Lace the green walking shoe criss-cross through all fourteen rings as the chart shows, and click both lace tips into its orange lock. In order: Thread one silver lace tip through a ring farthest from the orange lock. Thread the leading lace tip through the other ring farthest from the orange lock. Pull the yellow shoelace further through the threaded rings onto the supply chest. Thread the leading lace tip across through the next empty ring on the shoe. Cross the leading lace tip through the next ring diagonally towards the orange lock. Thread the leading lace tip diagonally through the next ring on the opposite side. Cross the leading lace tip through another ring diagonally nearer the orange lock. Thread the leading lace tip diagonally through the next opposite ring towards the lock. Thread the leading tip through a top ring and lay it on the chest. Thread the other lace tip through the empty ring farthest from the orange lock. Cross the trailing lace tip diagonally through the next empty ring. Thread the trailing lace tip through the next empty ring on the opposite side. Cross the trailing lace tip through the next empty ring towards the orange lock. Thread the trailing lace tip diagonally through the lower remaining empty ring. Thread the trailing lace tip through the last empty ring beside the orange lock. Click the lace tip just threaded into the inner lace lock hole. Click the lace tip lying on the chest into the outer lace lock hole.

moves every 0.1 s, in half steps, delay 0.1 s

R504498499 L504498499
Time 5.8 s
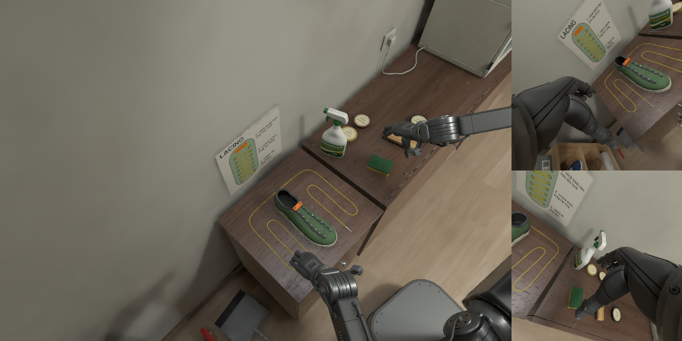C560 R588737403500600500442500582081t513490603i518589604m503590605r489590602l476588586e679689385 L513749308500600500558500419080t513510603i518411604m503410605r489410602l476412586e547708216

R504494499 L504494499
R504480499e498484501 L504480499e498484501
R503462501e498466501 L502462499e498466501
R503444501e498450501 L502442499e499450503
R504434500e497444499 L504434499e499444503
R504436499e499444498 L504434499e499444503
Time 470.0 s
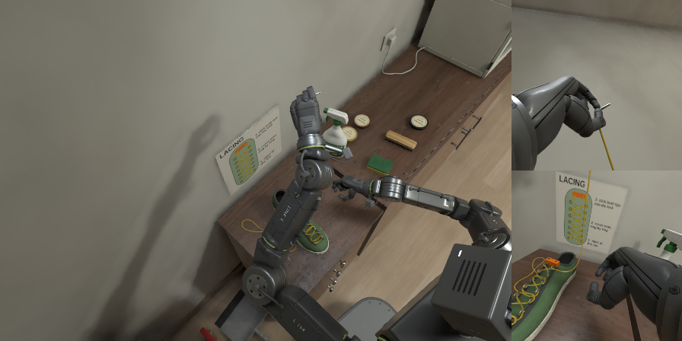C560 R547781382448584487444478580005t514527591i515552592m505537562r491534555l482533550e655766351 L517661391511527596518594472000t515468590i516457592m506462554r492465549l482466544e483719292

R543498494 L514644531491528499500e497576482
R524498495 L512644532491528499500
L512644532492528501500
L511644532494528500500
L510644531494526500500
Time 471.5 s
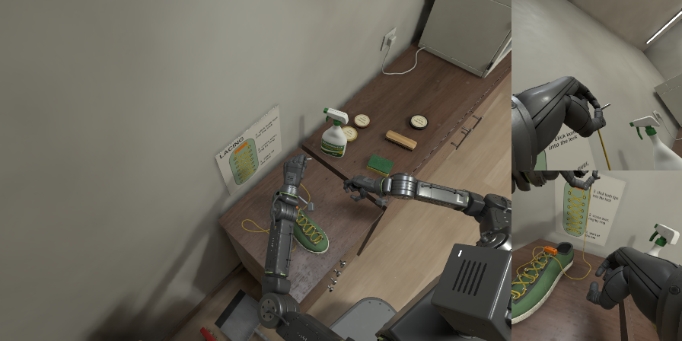C560 R554781381453587485442482580005t514527591i515552592m505537562r491534555l482533550e660762351 L515746398543532584506592462000t515468590i516457592m506462554r492465549l482466544e489758279

L461622461514502520500
L472594466515504533500
L482560471514506542500
L491534476514508546500
L495518481514510548500
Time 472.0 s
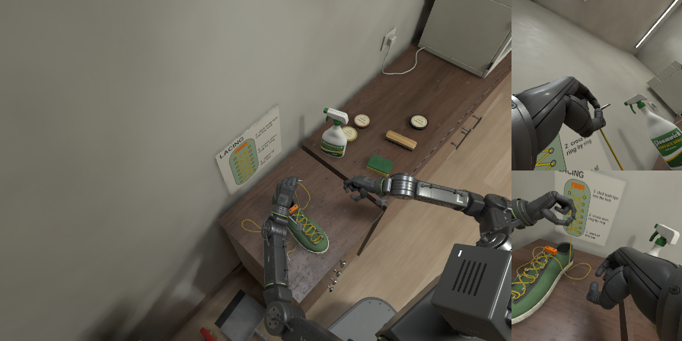C560 R554781381453587485442482580005t514527591i515552592m505537562r491534555l482533550e660762351 L507769391539530587488595472000t515468590i516457592m506462554r492465549l482466544e492764276

L497510482514510548500
L500508483514510548500
L499508481513508549500
L497508482513510549500
L497506482513510549500
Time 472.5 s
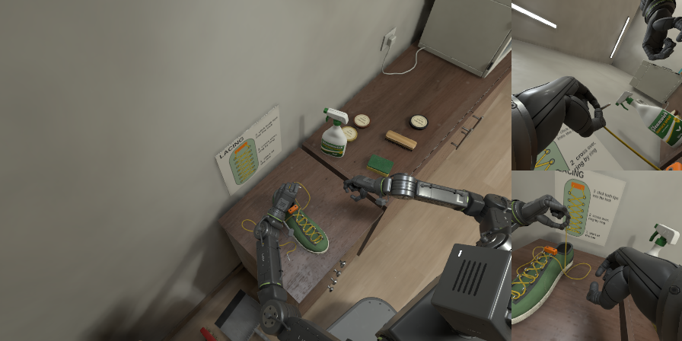C560 R554781381453587485442482580005t514527591i515552592m505537562r491534555l482533550e660762351 L506772388533534588455588483000t515468590i516457592m506462554r492465549l482466544e488760276

L497508482514510548500
L499508481514510548500
L499508481514510548500
L499508481513510549500
L499508481513510549500
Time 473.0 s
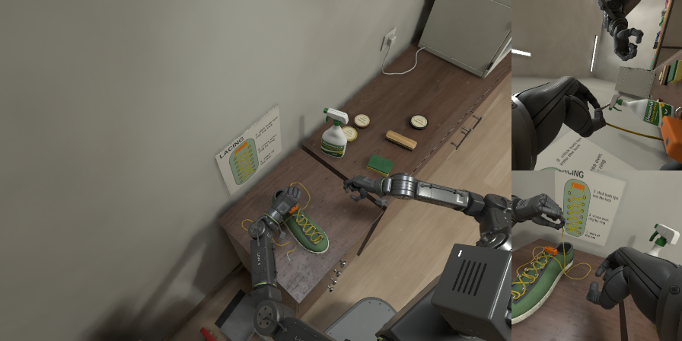C560 R554781381453587485442482580005t514527591i515552592m505537562r491534555l482533550e660762351 L506774385528535590428569495000t515468590i516456592m506462554r492465549l482466544e485756275

L499508481513508549500
R497500499 L500508483514508548500
R488502503498494501500 L498508484514510548500
R473504508497486503500 L500512483514510546500
R453510518494472507500 L500516483513510544500
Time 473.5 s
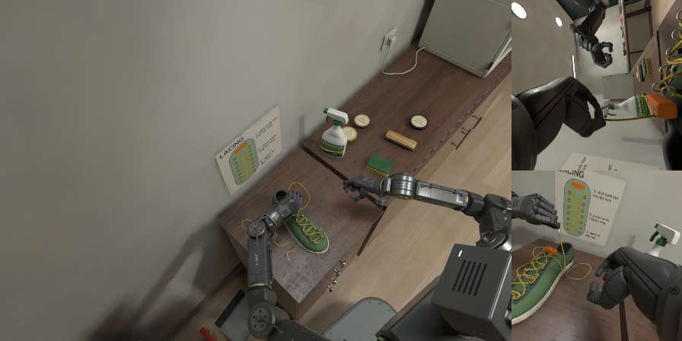C560 R553781381453587484441483579005t514527591i515552592m505537562r491534555l482533550e659762352 L505776382521534592409541506000t515468590i516456592m506462554r492465549l482466544e481753272

R437514525493462509500 L500520485512508541500
R424516532491456510500 L503524486509506535500
R417516535492454512500 L506526487508506531500
R415516535490452513500 L508528486506506528500
R412518532491454514500 L508528488508504525500
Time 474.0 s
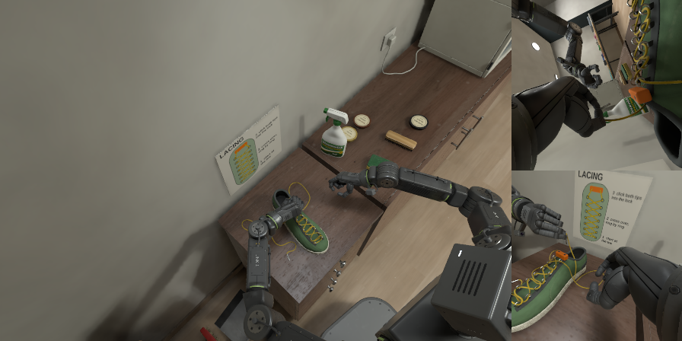C560 R541784386455583468425483564005t514527591i515552592m505537562r491534555l482533550e648761358 L505780380518532593402517513000t515468590i516456592m506462554r492465549l482466544e480752271

R411532520492458514500 L506526489507504523500
R411550503494464511500 L507524491505504519500
R424558487
R444556479500488504500 L502508495
R469538482
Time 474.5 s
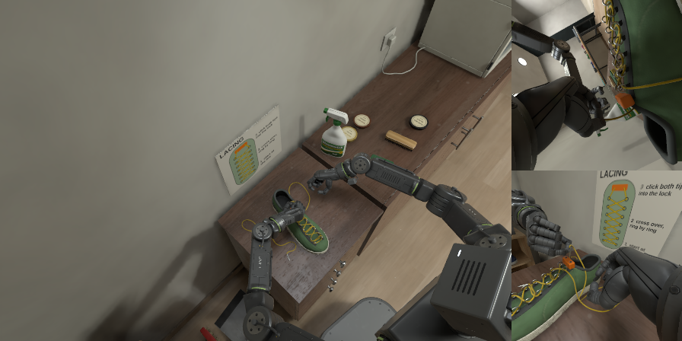C560 R522793389460577451411480541005t514527591i515552592m505537562r491534555l482533550e622764361 L506786378516530594401501516000t515468590i516456592m506462554r492465549l482466544e479752270

R487520488 L503498497501500502500
hold
hold
R501500497
hold
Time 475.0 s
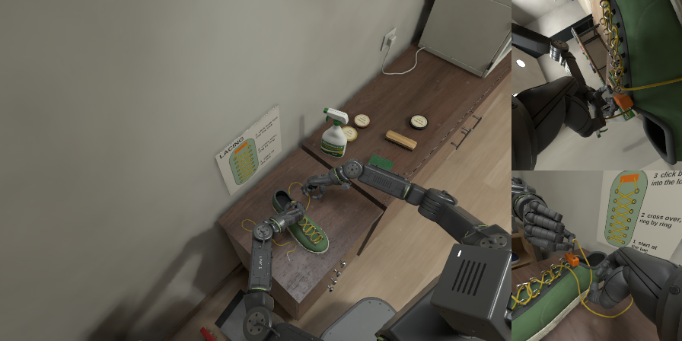C560 R520797387460577451411479540005t514527591i515552592m505537562r491534555l482533550e620765360 L507786378515530594401500516000t515468590i516456592m506462554r492465549l482466544e479752269

hold
hold
L502498499
R502498499
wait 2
L502502499
L500508500
L500510500
L500510500
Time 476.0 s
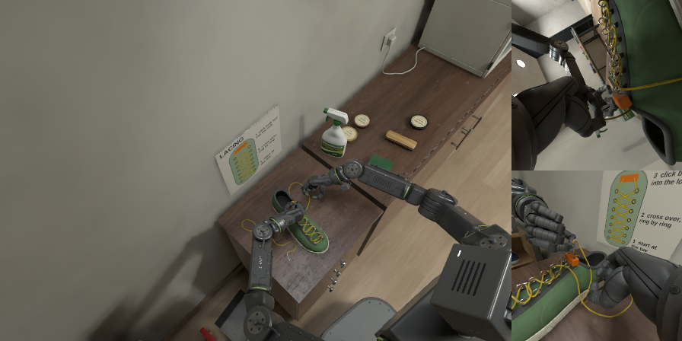C560 R520797388460577451411479540005t514527591i515552592m505537562r491534555l482533550e620765360 L506787378515530594401500516000t515468590i516456592m506462554r492465549l482466544e480753270

L501508497
L501506497
L501504497
L501502497
hold
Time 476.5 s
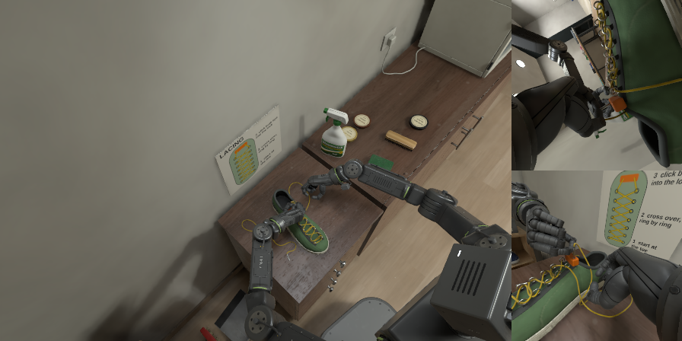C560 R520797388460577451411479540005t514527591i515552592m505537562r491534555l482533550e620765360 L506788378515530594401500516000t515468590i516456592m506462554r492465549l482466544e480753270

hold
L503504497
L504506499
L504506499
hold
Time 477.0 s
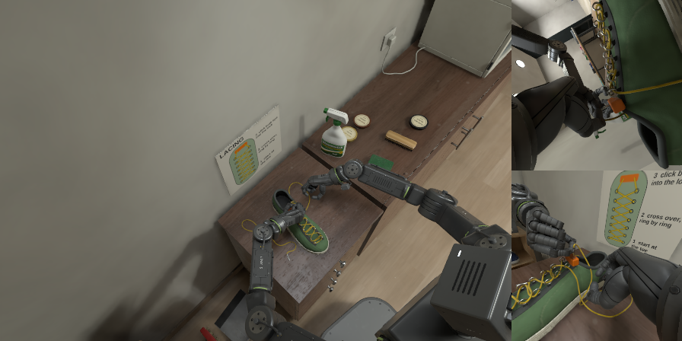C560 R520797388460577451411479540005t514527591i515552592m505537562r491534555l482533550e620765360 L507789378515530594401500516000t514468590i516456592m506462554r492465549l482466544e481754270

hold
hold
hold
hold
Lt502490495i502509494m500500501r500499500l500500501
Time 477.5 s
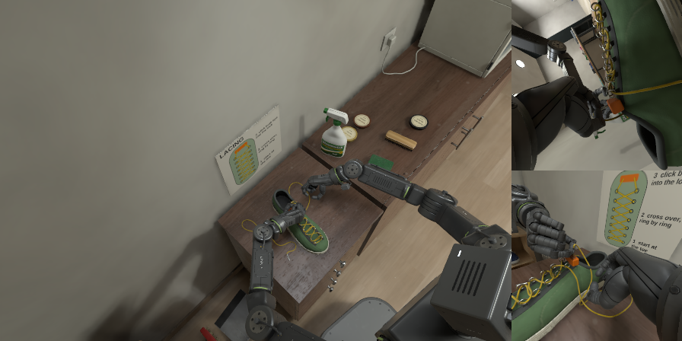C560 R520797388460577451411479540005t514527591i515552592m505537562r491534555l482533550e620765360 L507789378515530594401500516000t514468590i516456592m506462554r492465549l482466544e481754270

Lt503483490i504515489
Lt504479485i505519484l501500500
Lt504479485m500500499r500499499l500500499
Li505520483
Lm500500498
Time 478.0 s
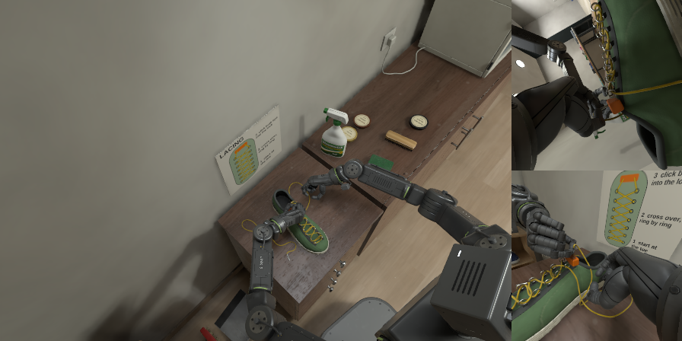C560 R520797388460577451411479540005t514527591i515552592m505537562r491534555l482533550e620765360 L507789378515530594401500516000t514468590i516456592m506462554r492464548l482465544e481754270

L503502497r499500499l500499499
hold
hold
L502504499
hold
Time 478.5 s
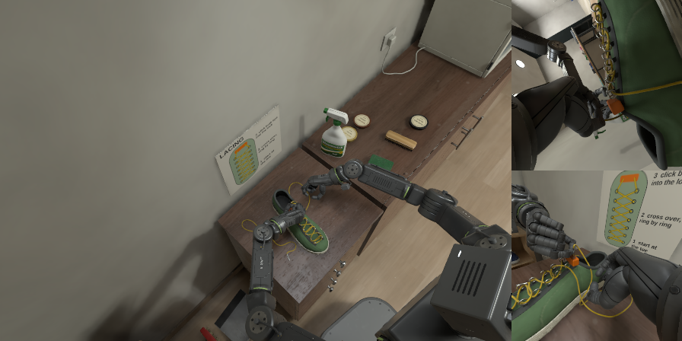C560 R520797388460577451411479540005t514527591i515552592m505537562r491534555l482533550e620765360 L507789378515530594401500516000t514468591i516457592m506462553r491464547l482465543e481754270

L502506499
L502508499
L502510499
L501512497
L501512497
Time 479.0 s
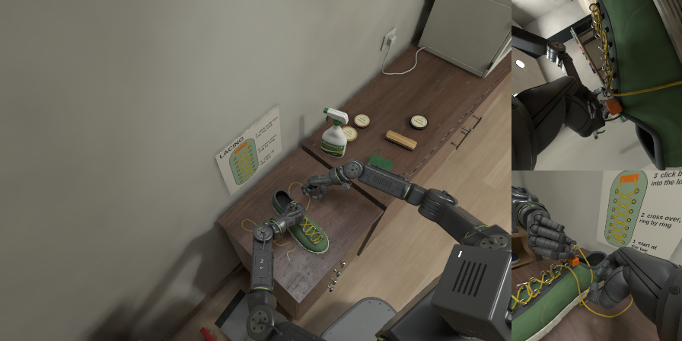C560 R520797387460577451411479540005t514527591i515552592m505537562r491534555l482533550e620765360 L507791378515530594401500516000t514468591i516457592m506462553r491464547l481465543e481755271

L502512499
L504510499
hold
L501510497
hold
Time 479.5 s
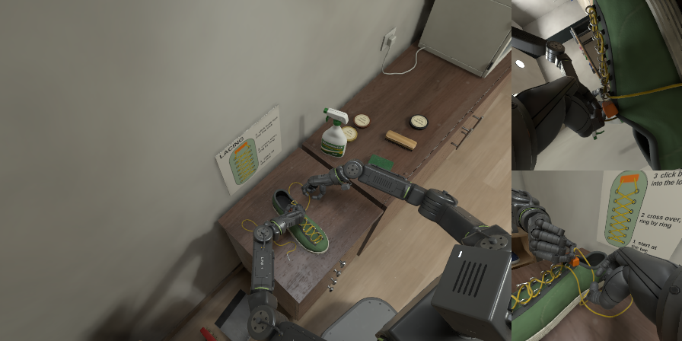C560 R520797387460577451411479540005t514527591i515552592m505537562r491534555l482533550e620765360 L507792378515530594401500516000t513468590i516457592m506462553r491464547l481465543e482755271

hold
hold
L501504497t506481487i505518484
L501500497t506485490i504515488
L501498497t505489494i502511492
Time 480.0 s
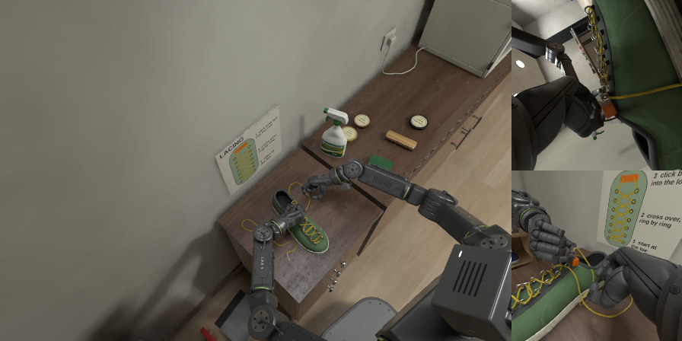C560 R520797388460577451411479540005t514527591i515552592m505537562r491534555l482533550e620765360 L507792378515530594401500516000t512467590i516457592m506462553r491464547l481465543e482755271

L501496497t504492496i502508495
Lt501497499i500503499
Lt499500500i500499500
Lt500501500
Lt500502500i500498500
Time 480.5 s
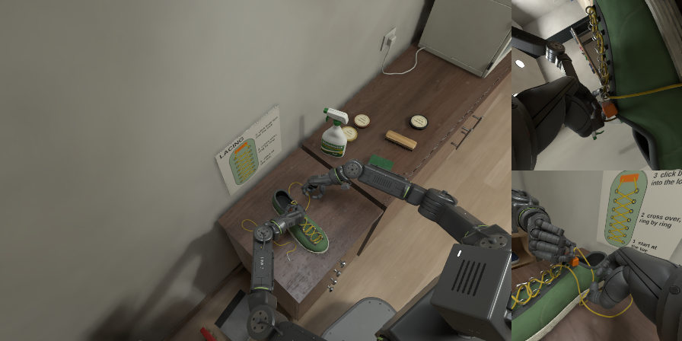C560 R520797388460577451411479540005t514527591i515552592m505537562r491534555l482533550e620766360 L507792378515530594401500516000t512468591i516456593m506462553r491464547l481465543e482755271

Lt500503499i500497500
Lt500506500i499493500m500500502r500501501l500501501
Lt501505500i499493499m500501505r500500503l500500502
Lt501502500m500500505r500501504l500501503
Lt502500500m500500505l501502505
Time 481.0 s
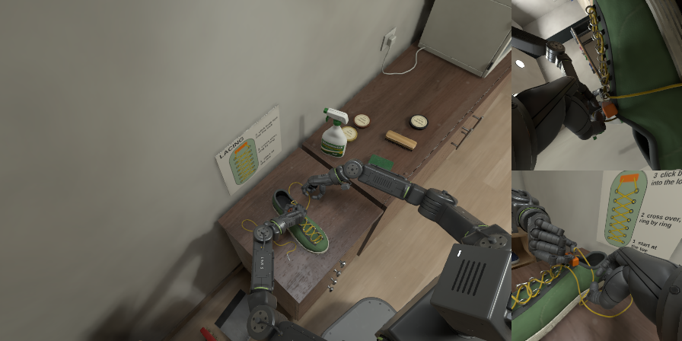C560 R520797388460577451411479540005t514527591i515552592m505537562r491534555l482533550e620765360 L507792378515530594401500516005t513474590i515448592m506463557r491465550l481465545e482755271

L501496497m500500505r501502504
L502486495r500501504l500500502
L501474491r500501503l500500501
L500466485l500500501
L498462477m499500501r500500501
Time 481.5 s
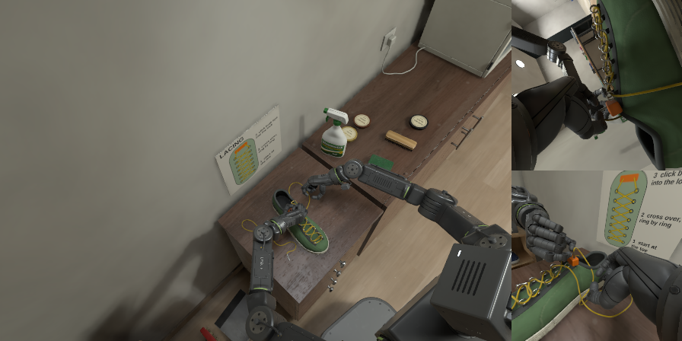C560 R520797388460577451411479540005t514527591i515552592m505537562r491534555l482533550e620765360 L507789377515530594401500516005t515473590i515448592m506463562r491466554l482467549e480754269

L498466473
L497470471l501500501
L498480479
L499488487
hold
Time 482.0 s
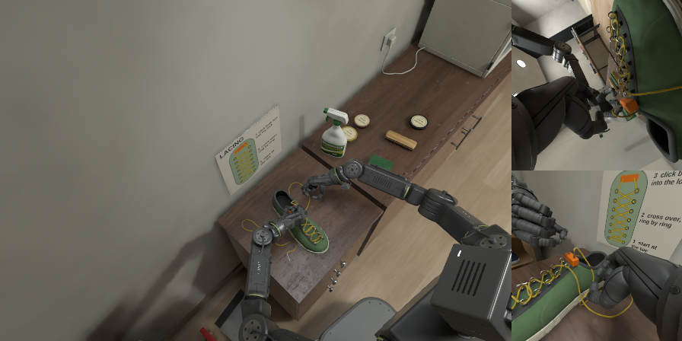C560 R520797388460577451411479540005t514527591i515552592m505537562r491534555l482533550e620765360 L506784373515530594401500516005t515473590i515448592m505463562r491466555l482467550e476751264

hold
hold
L502480493496498500500t500501500
L499462486487494501500
L496444474477488501500
L492440464467484498500
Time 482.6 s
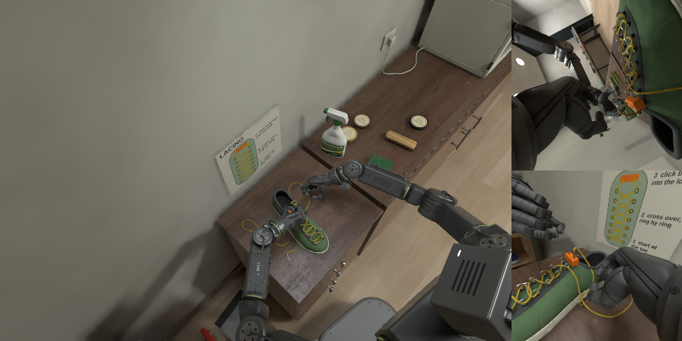C560 R520797388460577451411479540005t514527591i515552592m505537562r491534555l482533550e620765360 L506779371512535593401501513005t515474590i515448592m505463562r491466555l482467550e473746262

L488454459462484491500
L485474456458484486500
L481492458457484483500
L481498458456484481500
L479502457458482480500
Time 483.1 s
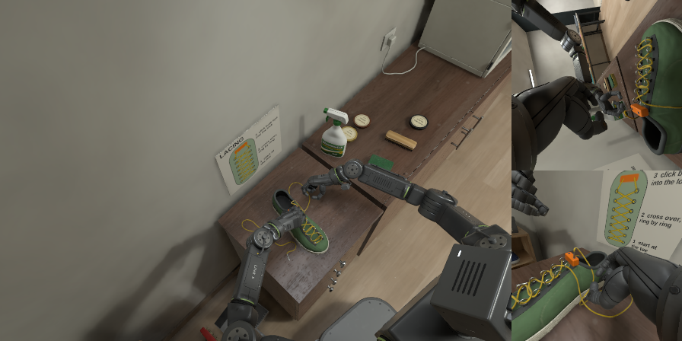C560 R520797388460577451411479540005t514527591i515552592m505537562r491534555l482533550e620765360 L502775363506559580401511500006t515474590i515448592m505463562r491466555l482467550e467733258

L479504457459482482500
L479506457457484483500
L479510457456484485500
L479514457454484488500
L478518455454482488500
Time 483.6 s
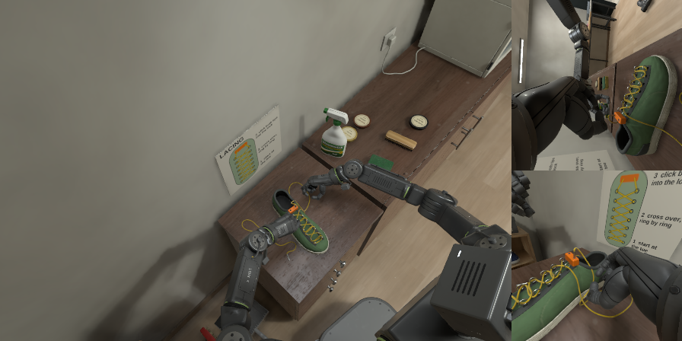C560 R520797388460577451411479540005t514527591i515552592m505537562r491534555l482533550e620765360 L497777354506580560403520483006t515474590i515448592m505463562r491466555l482467550e465725255

L476524456455482490500
L475528454454484492500
L476532456455484494500
L479536457453484495500
L484542463455484494500
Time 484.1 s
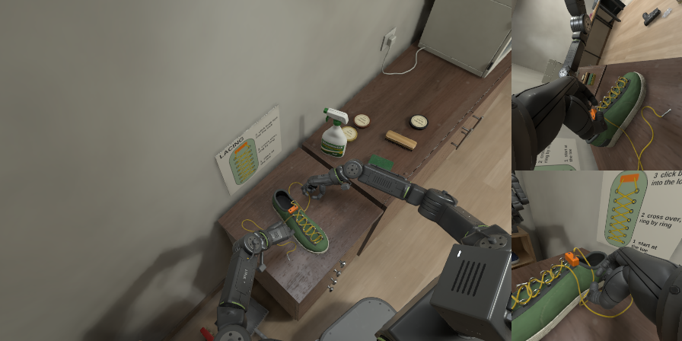C560 R520797388460577451411479540005t514527591i515552592m505537562r491534555l482533550e620765360 L492784344505595532408517466006t515474590i515448592m505463562r491466555l482467550e464720255

L489552472457484493500
L497564482459486494500
L503574492461486494500
L509584501464486495500
L514588508468486495500
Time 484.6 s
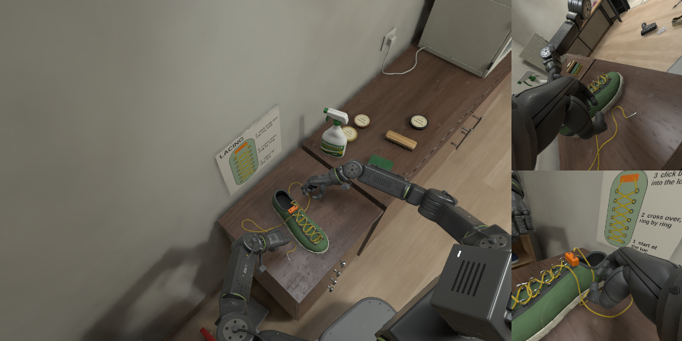C560 R520797388460577451411479540005t514527591i515552592m505537562r491534555l482533550e620765360 L491797340508600505412509453006t515474590i515448592m505463562r491466555l482467550e466723263

L518594512470486495500
L520592514473488496500
L518584514475490497500
L517568511480490497500
L511544506
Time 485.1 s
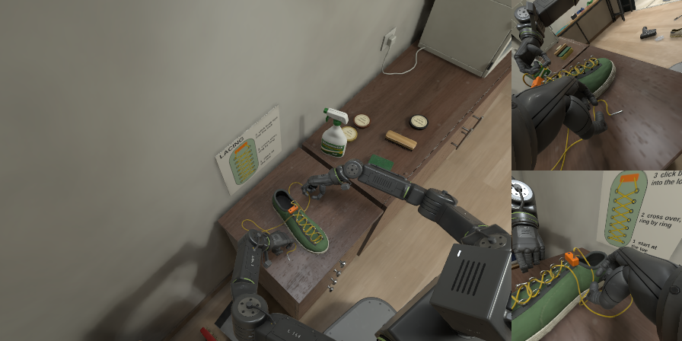C560 R520797388460577451411479540005t514527591i515552592m505537562r491534555l482533550e620765360 L494815342512598485417502444006t515474590i515448592m505463562r491466555l482467550e473733275

L507522502
hold
hold
hold
L502506495500496500500
L505514490500492500500
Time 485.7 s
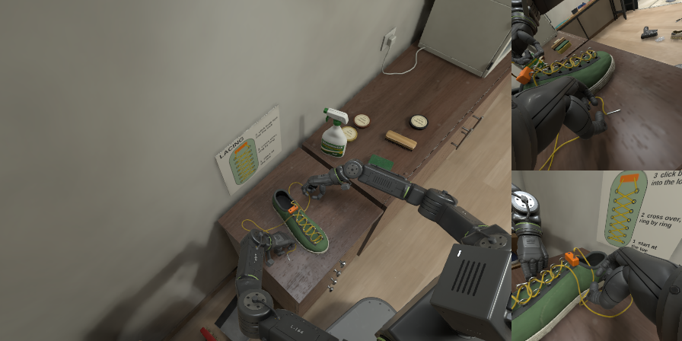C560 R520797388460577451411479540005t514527591i515552592m505537562r491534555l482533550e620766360 L495818342512598484418501443006t515474590i515448592m505463562r491466555l482467550e475735277

L507524484500488500500
L506528483500486500500
L506530487
L503526492
L503518497
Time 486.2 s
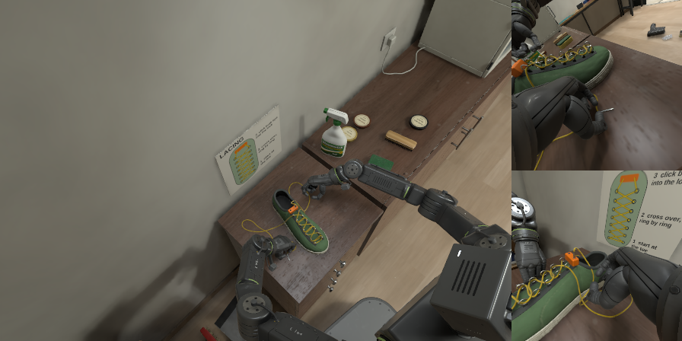C560 R520797388460577451411479540005t514527591i515552592m505537562r491534555l482533550e620766360 L496823340514598484422501437006t515474590i515448592m505463562r491466555l482467550e475738275

hold
hold
Lt500498500i500503500
L501500497t500495500i500505500
hold
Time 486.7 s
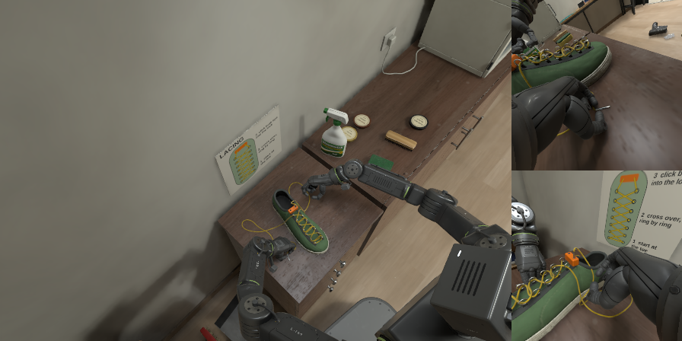C560 R520797388460577451411479540005t514527591i515552592m505537562r491534555l482533550e620765360 L496825340514598484423501437005t515474590i515448592m505463562r491466555l482467550e475739275

Li501505500
Lt500498500i501505500
Lt500498500i501505500
Lt500497501i500505500
Lt500497500i500504499
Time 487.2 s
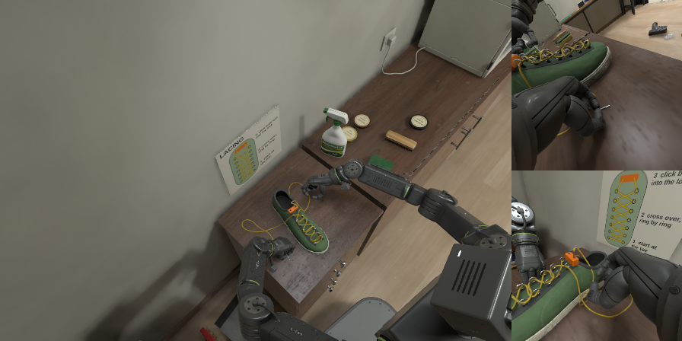C560 R520797388460577451411479540005t514527591i515552592m505537562r491534555l482533550e620765360 L496825340514598484422501437000t515468590i516455592m505463562r491466555l482467550e475739275

Lt500499499i500502499
Lt501496498i501505497m500500498r500500498l500500498
L501500497m500500497
L501488497r500500497
L501476497m500500497l501500498
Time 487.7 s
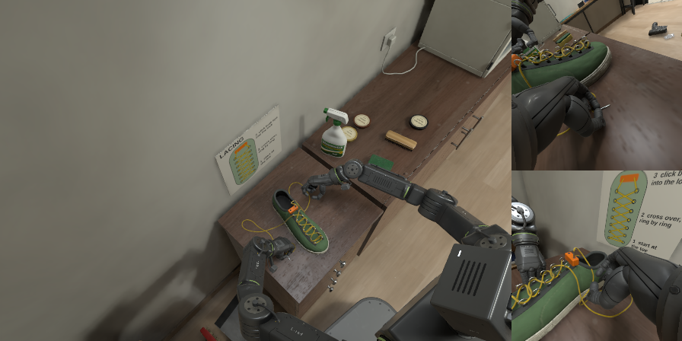C560 R520797388460577451411479540005t514527591i515552592m505537562r491534555l482533550e620766360 L496825340514598484422501437000t515468590i516456592m505463560r492466554l482467548e475738274

L501460497
L501454497i501504498m500500497r500500498l500500498
L502462499t500497499i501503499
L502478499r500499498l500499499
Li500503498
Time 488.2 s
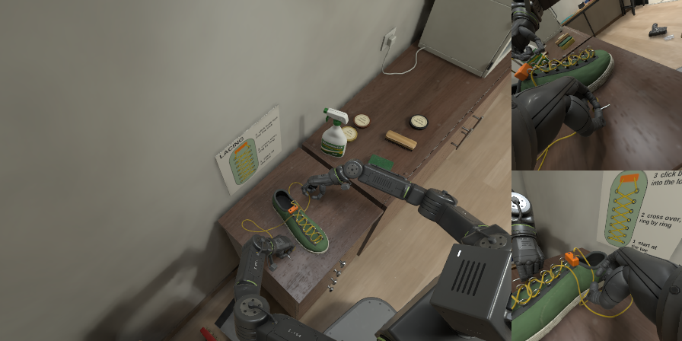C560 R520797388460577451411479540005t514527591i515552592m505537562r491534555l482533550e620766360 L496818340513598484422500437000t515468591i516457592m505463556r492466551l482467546e472733273

Lm500500501r500499500
hold
hold
hold
L498488501504504500500
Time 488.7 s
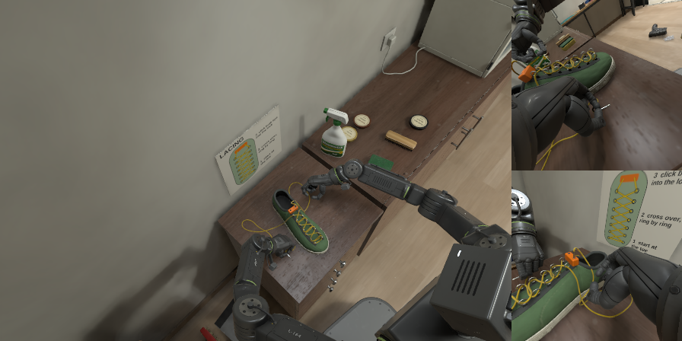C560 R520797388460577451411479540005t514527591i515552592m505537562r491534555l482533550e620765360 L496817340514598484422501437000t515468591i516456592m505463557r492465551l482466546e472733273

L497476503511508500500
L493458509521516498500
L491444514528522495500
L488432518535528495500
L486428518536530494500
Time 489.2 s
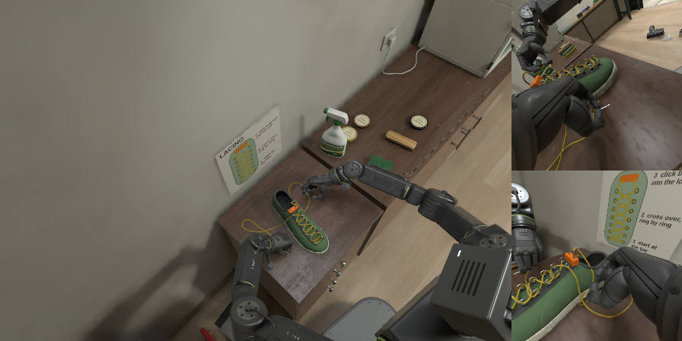C560 R520797388460577451411479540005t514527591i515552592m505537562r491534555l482533550e620766360 L495811342514599494417508445000t515468591i516456592m505463557r492465551l482466546e471732270

L485426521539528495500
L486428525540528497500t501497498
L486432529542526498500
L485438534543524500500t501496498i501504498m500499499r500500499
L485444538544520502500t501495497i501505497m500499498r500499498l500500499
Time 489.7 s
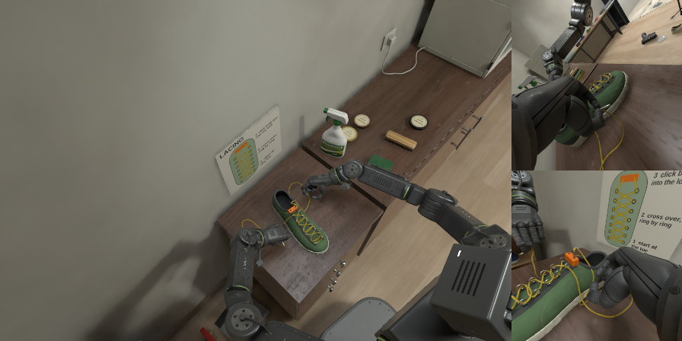C560 R520797388460577451411479540005t514527591i515552592m505537562r491534555l482533550e620766360 L492796348517597518409523467000t515468591i516456592m505463557r492465551l482466546e469731267

L484448543545516506500
L484452547545514506500
L485456549548514507500m500500499
L487458548548514507500t501496498i501504498
L488460547548512507500i501503498
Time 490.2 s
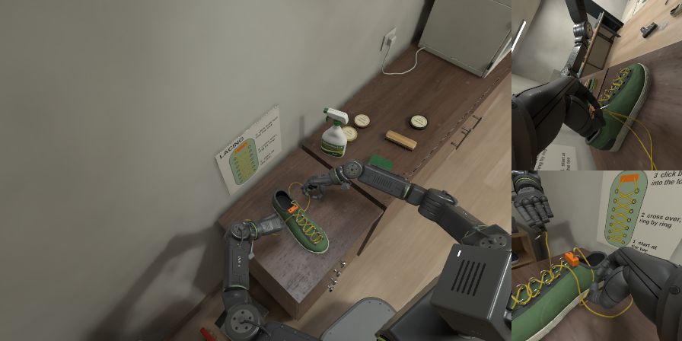C560 R520797388460577451411479540005t514527591i515552592m505537562r491534555l482533550e620765360 L488786358518587546405528486000t515468591i516457592m505463555r492465549l482466545e470732268

L495464547548512507500t500497498m500500501r500500501
L504468543547510510500l500500501
L515474539547508512500t500497499m500501502r500501501
L527482537547508512500
L537488533547506512500
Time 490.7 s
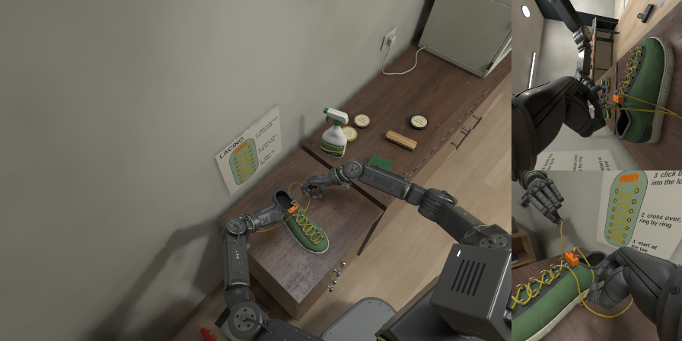C560 R520797388460577451411479540005t514527591i515552592m505537562r491534555l482533550e620765360 L488779369518569570403524502000t515468591i516457592m505463556r492465550l482466545e472736270

L546494529548506513500
L550496528548504513500
L551500525546506514500
L544516515543504511500
L538534504537504511500t500496498
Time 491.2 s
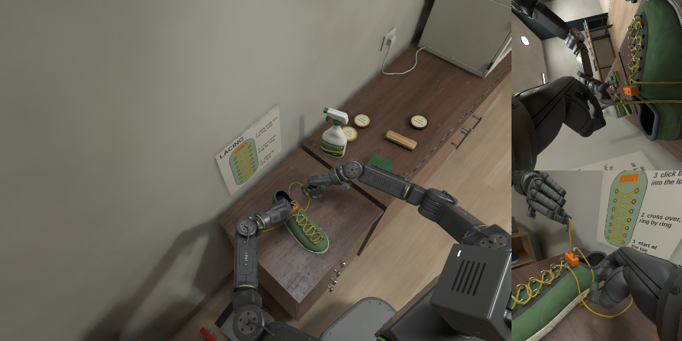C560 R520797388460577451411479540005t514527591i515552592m505537562r491534555l482533550e620765360 L497778375517544588402513513000t515468591i516457592m505464556r492465550l482466545e475745269

L528548494529502508500t500497498
L519548488522502506500r500500501
L511534489
L508518493
hold
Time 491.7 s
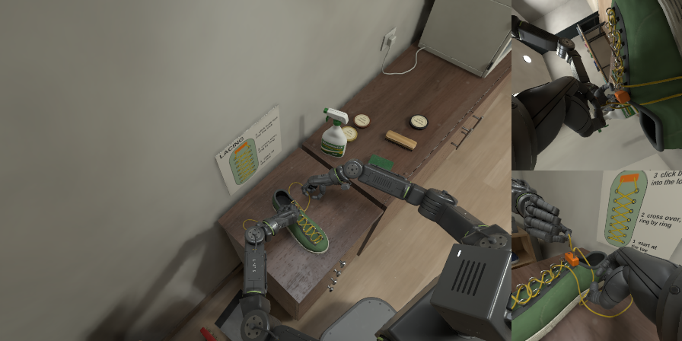C560 R520797388460577451411479540005t514527591i515552592m505537562r491534555l482533550e620765360 L502786375517529594401506516000t515468591i516457592m505464556r492465551l482466546e478753267

hold
hold
hold
L502504499
L502508499
L502510499
